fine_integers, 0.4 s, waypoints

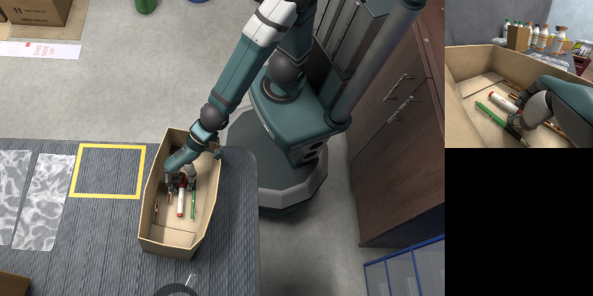R 486 226 761, 10 52 -85, 98 -19 0, 13, tips 15 27 124, 15 66 125, 6 44 74. Camera 544 571 1745, -20 -39 -90, -93 37 4
48615,22586,76131,-21075,-17294,-5973,1252,1497,2744,12445,1541,6616,12514,619,4377,7421

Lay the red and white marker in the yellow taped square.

48528,22653,76041,-21097,-17291,-5986,471,1497,3344,12445,1541,6216,12514,614,4355,7406
